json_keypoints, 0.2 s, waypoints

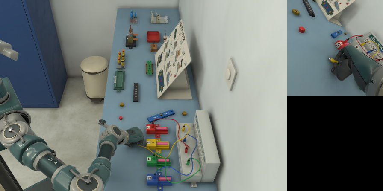R 499 -234 -2, 15 2 -99, 98 12 16, 0, tips 17 37 105, 19 57 108, 7 45 63, -10 42 57, -22 41 51. Base. Camera 99 -890 1040, 41 60 -69, 83 -56 1
{"arm": {"points": [480.1, -236.6, 116.4, 488.8, -235.6, -3.6, 508.4, -233.2, -0.5], "thumb": [17.3, 37.4, 104.9], "index": [18.6, 56.5, 107.7], "middle": [6.6, 44.8, 63.0], "ring": [-10.2, 41.8, 56.5], "little": [-21.6, 41.5, 51.3]}, "base": [0.0, 0.0, 0.000]}

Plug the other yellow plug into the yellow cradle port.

{"arm": {"points": [488.1, -242.0, 156.4, 497.1, -241.2, 36.3, 516.7, -238.8, 39.5], "thumb": [22.5, 64.1, 84.8], "index": [25.8, 29.0, 84.3], "middle": [6.6, 44.8, 62.9], "ring": [-9.5, 41.2, 56.9], "little": [-20.8, 40.5, 51.8]}, "base": [-0.1, 0.1, 0.001]}
